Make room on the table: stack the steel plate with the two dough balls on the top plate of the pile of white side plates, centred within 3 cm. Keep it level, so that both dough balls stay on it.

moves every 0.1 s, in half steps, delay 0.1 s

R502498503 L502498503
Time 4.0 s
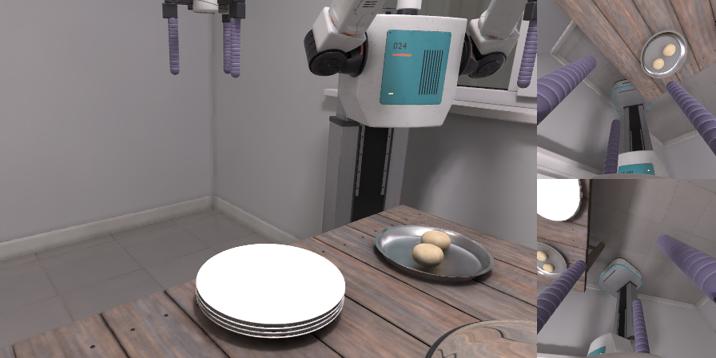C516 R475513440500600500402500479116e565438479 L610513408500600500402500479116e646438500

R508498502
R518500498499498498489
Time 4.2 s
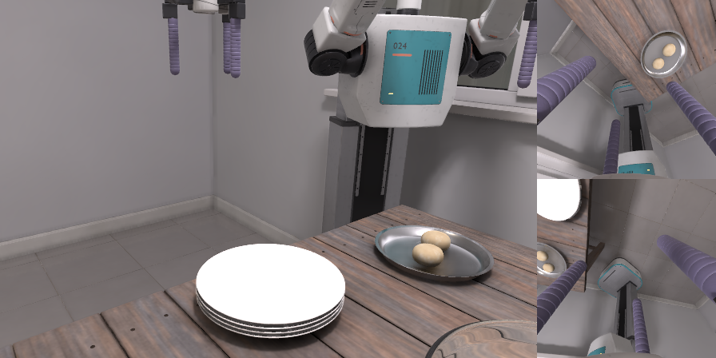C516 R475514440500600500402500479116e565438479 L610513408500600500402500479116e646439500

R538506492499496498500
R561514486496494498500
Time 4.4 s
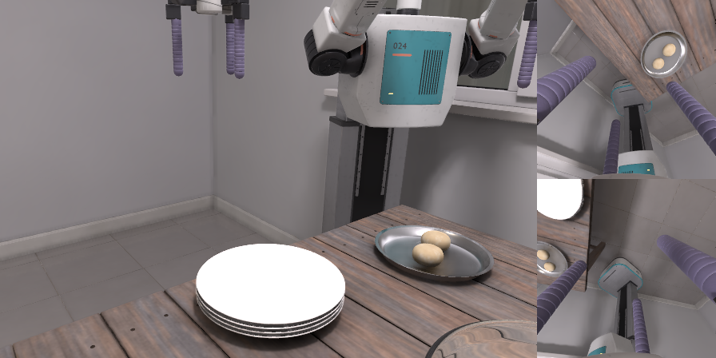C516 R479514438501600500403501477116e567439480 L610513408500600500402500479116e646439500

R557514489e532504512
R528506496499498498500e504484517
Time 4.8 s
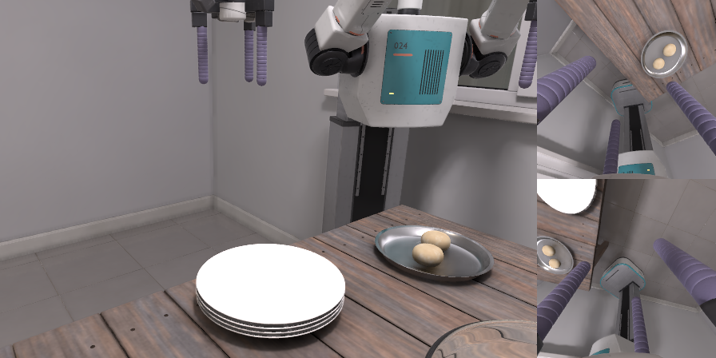C516 R487517437502600498403501475105e572438482 L611513408500600500402500479116e646438500

Re479474519
Re480474520
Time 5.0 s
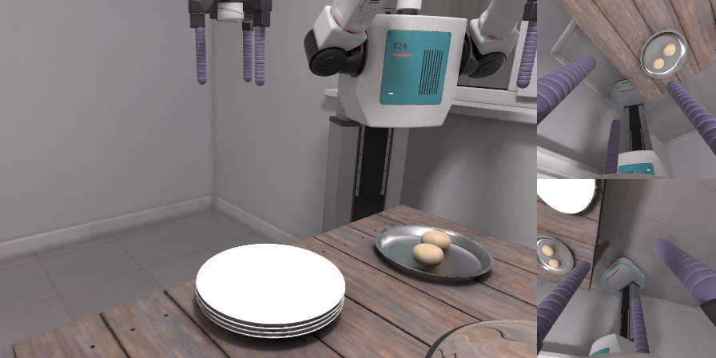C516 R486516437502600498403502475105e568433486 L610513408500600500402500479116e646438500

R512502499500498500490e484478520
R549516491498496497500e500482526
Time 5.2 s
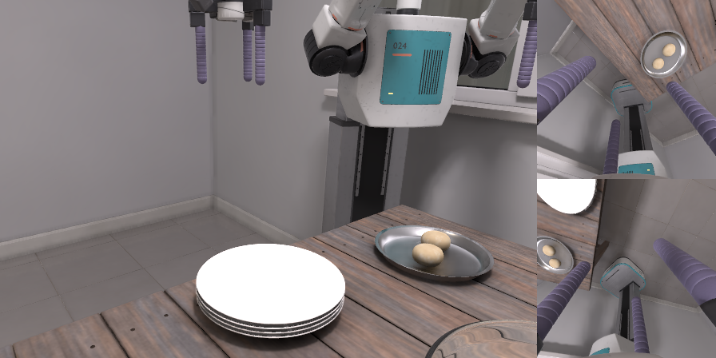C516 R487517436502600498403502475105e566430489 L610513408500600500402500479116e646439500

R583530481495492496479e511478538
R598538478495490496500e506474542
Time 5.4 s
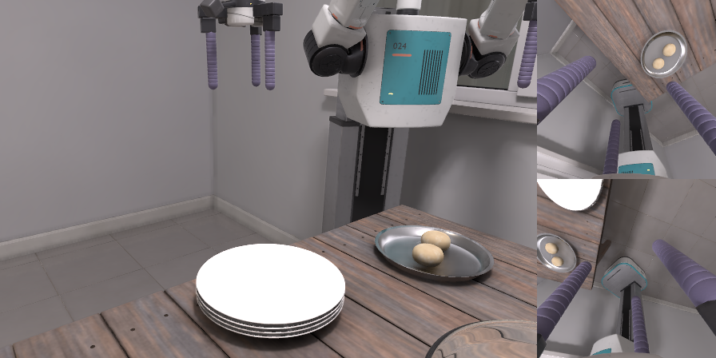C516 R496521434504600497404503472083e568428494 L610513408500600500402500479116e646439500

R600542477495490496489e499476534
R596548478496490493500e500486522
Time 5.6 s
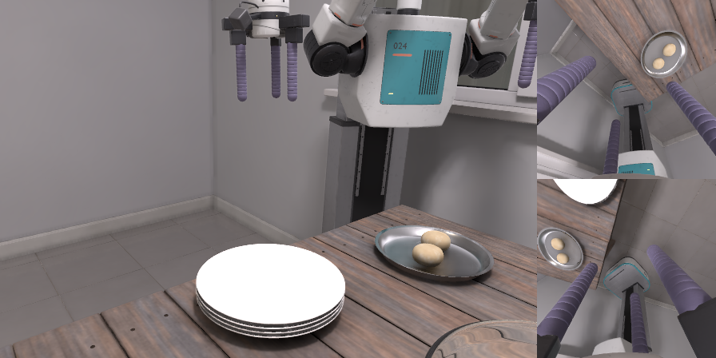C516 R507525431505600496405504468072e568425498 L610513408500600500402500479116e646438500

R594552479496490493490e499496510
R591556478496490493500e498498504
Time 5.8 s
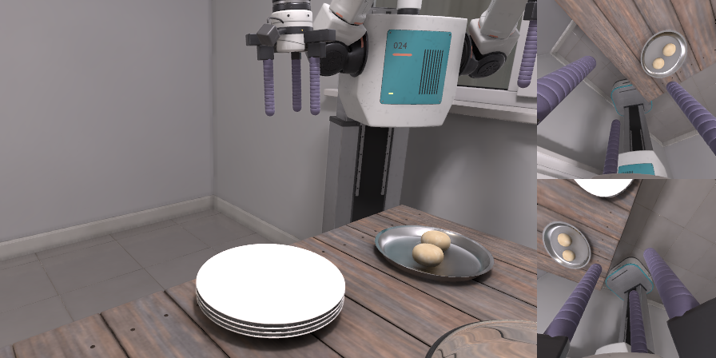C516 R517532429508600495407505465061e569424500 L610513408500600500402500479116e646439500

R589558479494490494489e504506492
R586562482493490493500e496506486
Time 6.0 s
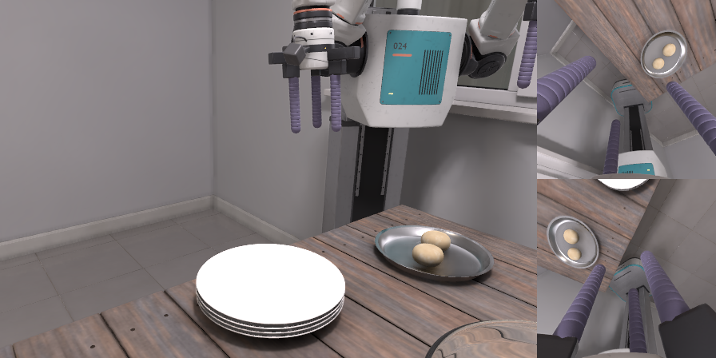C516 R526538426510599493408507461050e569424500 L610513408500600500402500479116e646439500

R584568483494490492490e486506478
R577572483496490493500e489514469
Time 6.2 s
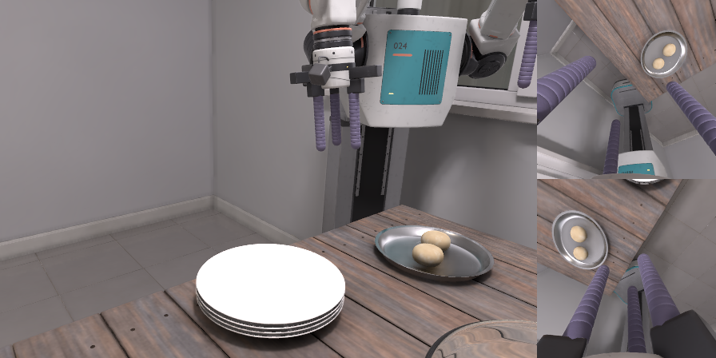C516 R536546424513599492410508457039e568425498 L610513408500600500402500479116e646439500

R573578483494490494491e497524459
R564580484494492494500e498530453
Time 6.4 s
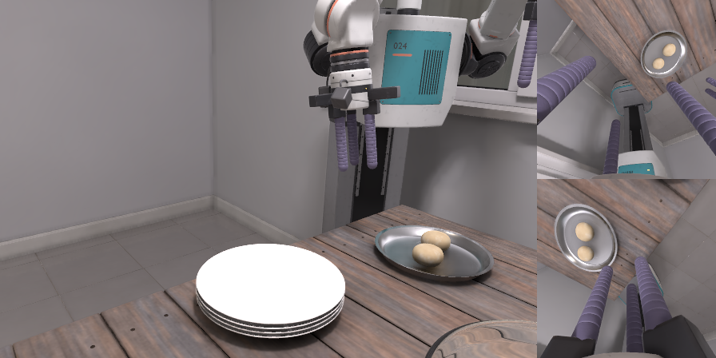C516 R544555422515598491412509454030e568427494 L610513408500600500402500479116e646439500

R554578488495494496500e494532451
R541568492498496497500e495532456
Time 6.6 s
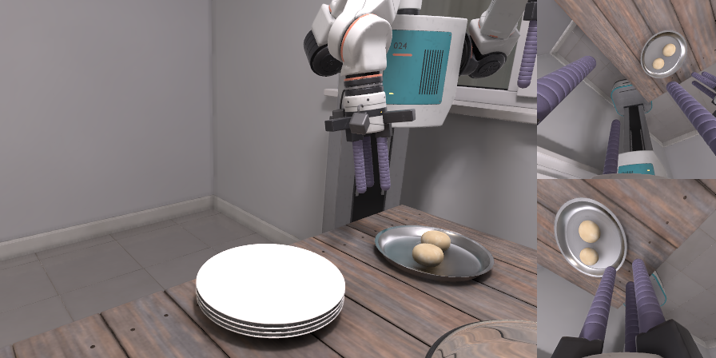C516 R550564420517598490413510451031e568430489 L610513408500600500402500479116e646438500

R526552495
R513532498
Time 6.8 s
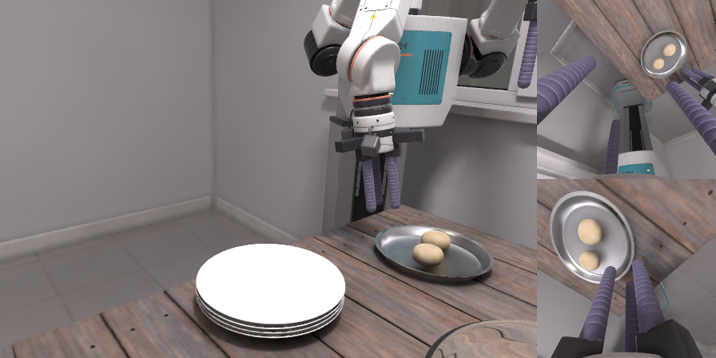C516 R553570419518598490414511451031e568433486 L610513408500600500402500479116e646438500

R506514501
R504504502
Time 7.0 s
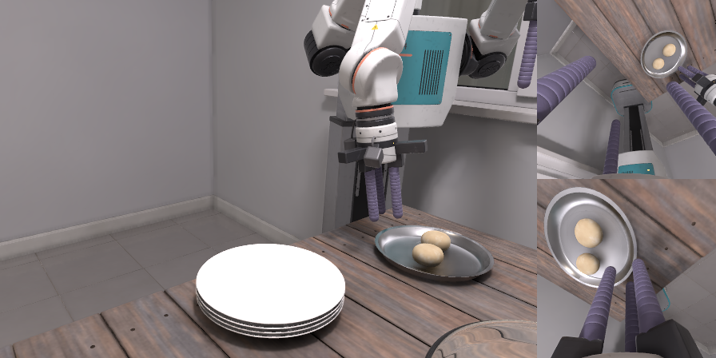C516 R554572419518598490414511451031e568434485 L610513408500600500402500479116e646438500

hold
hold
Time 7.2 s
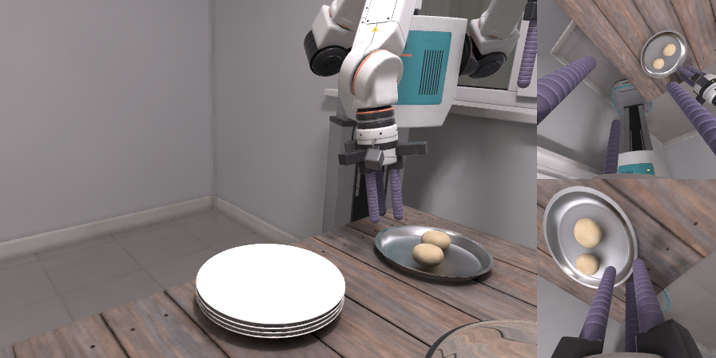C516 R554573419518598490414511451031e568435484 L610513408500600500402500479116e646438500

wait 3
R501494504
hold
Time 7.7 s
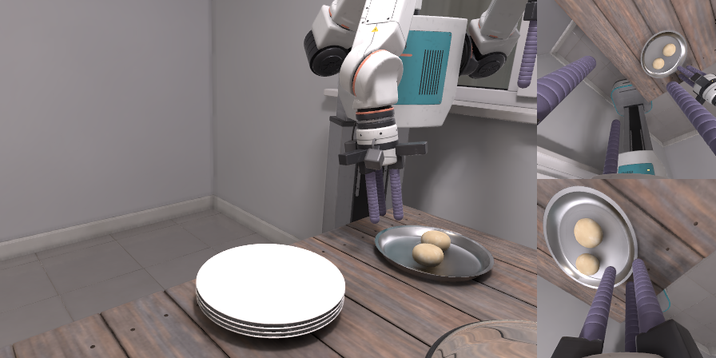C516 R554572419518598490414511451031e568434485 L610513408500600500402500479116e646439500

hold
hold
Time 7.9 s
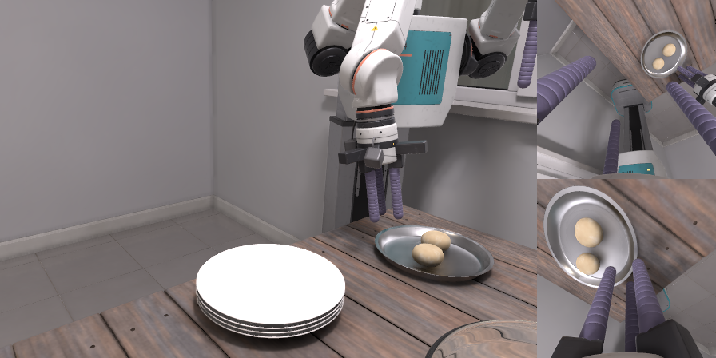C516 R554572419518598490414511451031e568434485 L610513408500600500402500479116e646439500

R501508502
R503520501
